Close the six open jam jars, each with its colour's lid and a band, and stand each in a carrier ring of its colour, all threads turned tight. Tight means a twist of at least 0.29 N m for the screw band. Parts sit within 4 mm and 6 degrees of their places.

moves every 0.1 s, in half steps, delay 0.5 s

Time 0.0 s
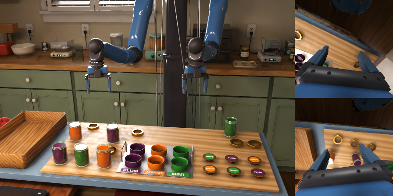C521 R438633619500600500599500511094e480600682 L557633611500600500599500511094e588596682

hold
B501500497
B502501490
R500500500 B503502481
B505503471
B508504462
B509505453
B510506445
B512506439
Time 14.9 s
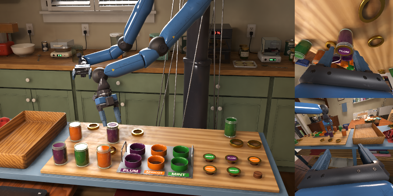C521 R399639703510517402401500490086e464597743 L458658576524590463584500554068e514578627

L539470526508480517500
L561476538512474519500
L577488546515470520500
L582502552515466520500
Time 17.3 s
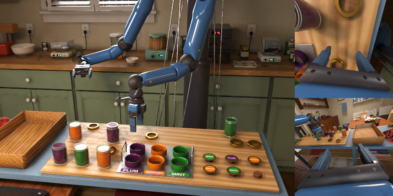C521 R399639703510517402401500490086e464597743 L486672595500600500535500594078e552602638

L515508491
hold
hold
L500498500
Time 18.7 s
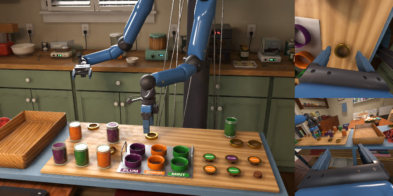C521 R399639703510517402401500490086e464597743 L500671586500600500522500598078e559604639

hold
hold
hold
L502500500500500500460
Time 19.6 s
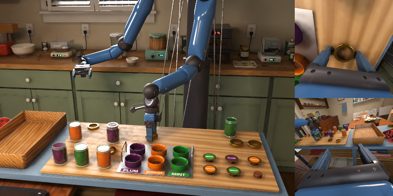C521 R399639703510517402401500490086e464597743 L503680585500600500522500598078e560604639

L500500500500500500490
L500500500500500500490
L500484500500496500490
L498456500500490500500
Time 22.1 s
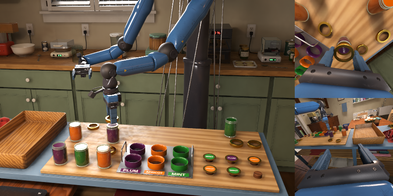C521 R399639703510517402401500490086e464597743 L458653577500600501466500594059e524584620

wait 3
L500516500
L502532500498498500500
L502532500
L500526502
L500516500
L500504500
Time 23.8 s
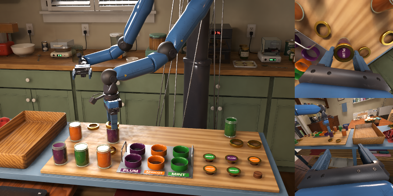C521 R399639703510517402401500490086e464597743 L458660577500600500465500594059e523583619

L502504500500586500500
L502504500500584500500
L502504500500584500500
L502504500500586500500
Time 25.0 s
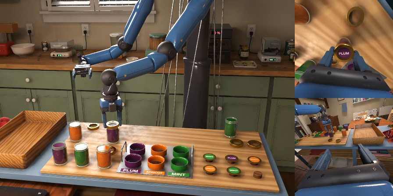C521 R399639703510517402401500490086e464597743 L458660577500600500598500521059e523583619

L504506499500584498500
L504504499500584498500
L504506499500586500500
L502506499500586500500
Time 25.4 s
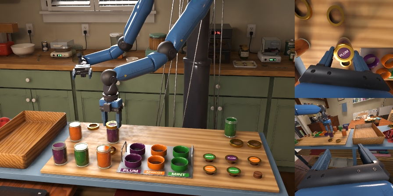C521 R399639703510517402401500490086e464597743 L458660577500600500591500458059e523583619

L502506499498584500500
L502506499498584500500
L502506499499584498500
L502504499499584498500
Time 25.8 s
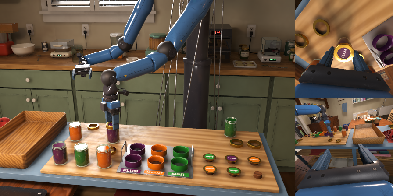C521 R399639703510517402401500490086e464597743 L458661577500600500547500412059e523583619

L502506499500586500500
L502506499500586500500
L502506499498584500500
L502504499498584500500
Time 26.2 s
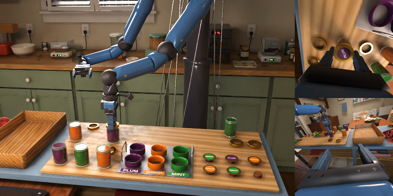C521 R399639703510517402401500490086e464597743 L458661577500600500485500401059e523583619

L502504499500586500500
L502506499500586500500
L502506499500584500500
L502504499500584500500
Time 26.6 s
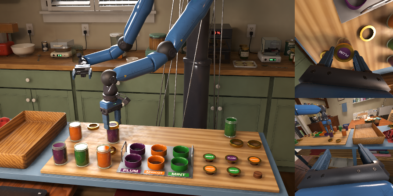C521 R399639703510517402401500490086e464597743 L458661577500600500428500430059e523582619

L500504498500584500500
L500506498500584500500
L500506498500584500500
L500506500500564500500
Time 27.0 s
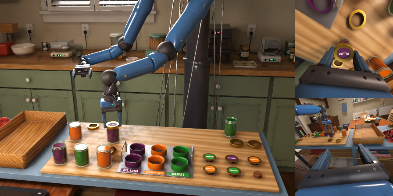C521 R399639703510517402401500490086e464597743 L458661577500600500401500488059e523583619

L500506500500528500500
hold
hold
R515506473 L500496500500474500500
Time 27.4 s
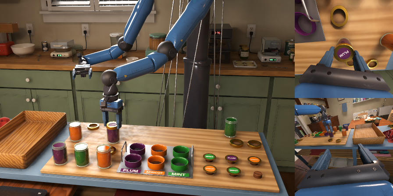C521 R399639703510517402401500490086e464597743 L458661577500600500413500549059e523582619

R535512445 L501488502500446500500
R550516424 L501480504500434500500
R556514415 L504478509500434500500
R562516410 L505480514500436502500
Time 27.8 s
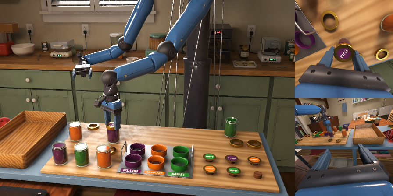C521 R399639703510517402401500490086e464597743 L458661577500600500430500571059e523583619

R562518410 L504484516500436500500
R560518410 L504482517500436500500
R558518409 L504484517500436500500
R558518409 L506490518500436500500
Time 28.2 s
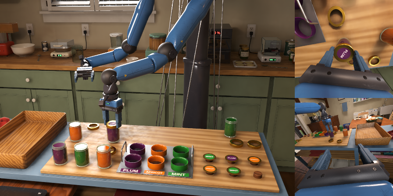C521 R405641693510518402401500490086e473601739 L458659578501600500411500545059e524584620

R560518410 L504488517500434500500
R560518410 L506488518500434500500
R560518410 L506490518500436500500
R560518410 L505490520500436500500
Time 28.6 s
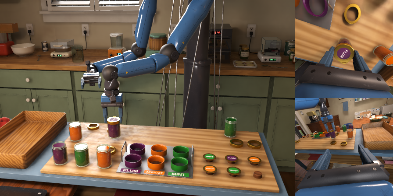C521 R419645672510518402401500490086e487605733 L459656581500600500400500496059e526587623

R560518410 L505490520500436500500
R560518408 L506490518500436500500
R558518408 L506490518500436500500
R558518409 L506492518500438500500
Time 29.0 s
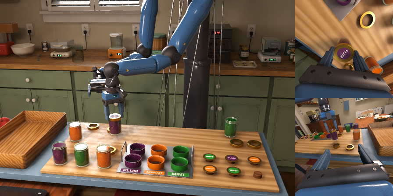C521 R432649652510518402401500490086e496606731 L460654585500600500414500448059e529589626

R558518408 L506492518502442500500
R553520406 L504492516502450500500
R543518404 L503494511500458500500
R527516408 L502494509500468500500
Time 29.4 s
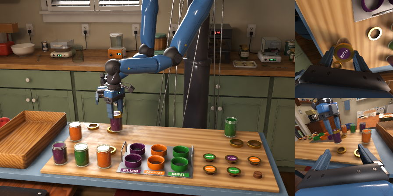C521 R446653632510517402401500490086e498606730 L461652589500600499449500414059e531592628

R513516417 L502496507500478500500
R507512432 L501496504500488500500
R504508450
R502504474 L500496500
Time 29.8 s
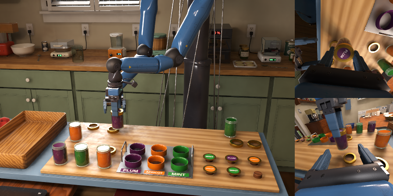C521 R458657611510517402401500490086e494605722 L462651593500600500491500400059e533593630

hold
hold
hold
hold
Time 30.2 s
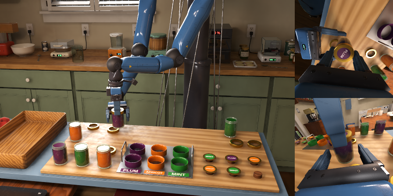C521 R463661593510517402401500490086e487600705 L463650594500600500509500400059e533594631

hold
R502500499500500500460
R502500499500500500460
R502500500500500500460
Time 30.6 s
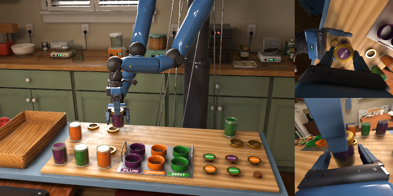C521 R463661590510517402401500490086e485597700 L462650594500600500509500400059e533594631

L501496502500504500500
L501496502500526500500
L500498500500548500500
L500498500500558500500
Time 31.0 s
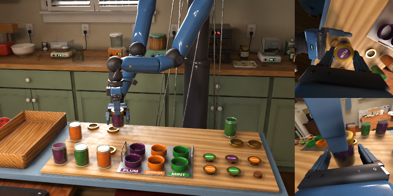C521 R463661590510517402401500490086e485597700 L462650594500600500509500400059e533594631

R502498500500500500460 L500498500500560500500
R502498500500500500460 L500498500500558500500
R502498500500500502490 L500496500500558502500
R502498500500500502490 L500496500500560502500
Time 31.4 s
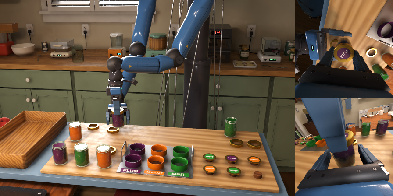C521 R463661589510517402401500490086e485597699 L463650594500600500500500400059e533594631

R502500500500500500490 L500498502500560500500
L500498502500560500500
R502498500 L500496500500560500500
L500496500500560500500
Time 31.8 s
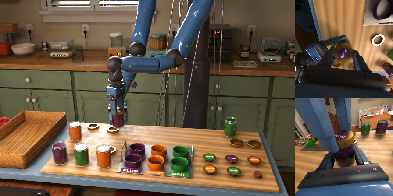C521 R463661589510518402400501490059e485598700 L463650594500600500457500410059e533594631

L500496502500560502500
R502500500500498500500 L501498502500480502500
L502498500500458500500
hold
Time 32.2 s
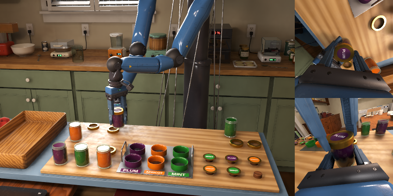C521 R463661589509518402400500491059e485598700 L463650594500600500421500438059e533594631

hold
L500498500500496500500
L502498500500508500500
L502498500500534500500
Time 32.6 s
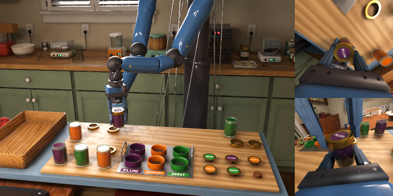C521 R463662590508518402400500492058e486598700 L463650594500600500411500455060e534594631

L504500501500558498500
L501500502500570500500
L500500502500570500500
L500502500500566500500
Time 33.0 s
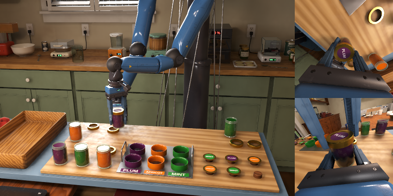C521 R463662589508518402400500492058e486598700 L462650594500600500413500450059e533594631

L502502500500556500500
L501500502500530500500
L501500502
hold
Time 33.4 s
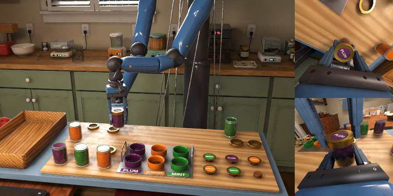C521 R463662590506518402400500494058e487598701 L463650594500600500401500487060e533594631

R502496500
hold
hold
R502496500500496500528
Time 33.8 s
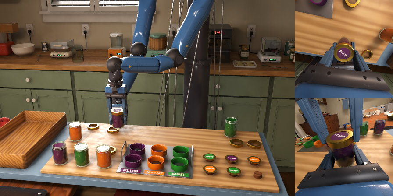C521 R463662590506518402400500494058e487598701 L463650594501600500401501517059e533594631

hold
hold
hold
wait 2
R501498513
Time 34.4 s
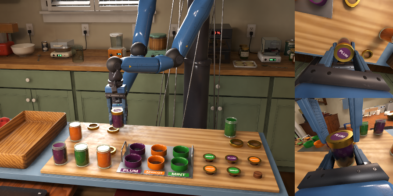C521 R463662590506518402400500494058e487598701 L463650594501600500401501517059e533594631

R499494537
R501484560 L507490489500492500500
R506470574 L519480466500476500500
R520454559498498500500 L531472442500462502500
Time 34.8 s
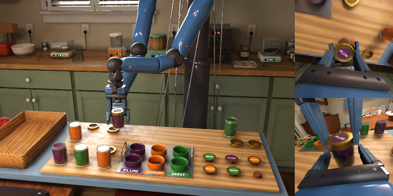C521 R463661589507518402400500493086e486598701 L463651594501600500402501519059e533594631

R537438516498496500500 L537470427498452501500
R548432483498496501500 L540470422500448500500
R546438474498496501500 L541468420500446500500
R537448476498496500500 L541468420500446500500
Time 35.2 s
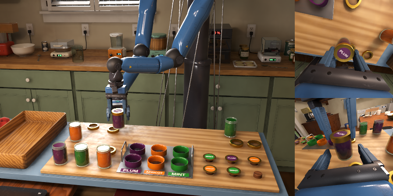C521 R463659599508518402400500492086e490602711 L464650592501600501401501513059e533594630

R529460483 L539468421500448500500
R520472493500498500500 L540478423500448500500
R509486498 L539496425498448500500
L535520437498450500500
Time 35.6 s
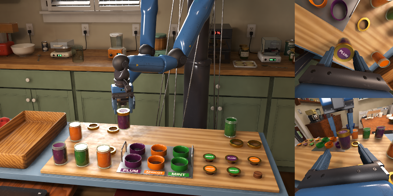C521 R471646602510518402401500490086e498605724 L472643576500600500403500476059e535593624

L521542458500458500500
L511550480500466500500
L503540495500474500500
L500524500500484500500
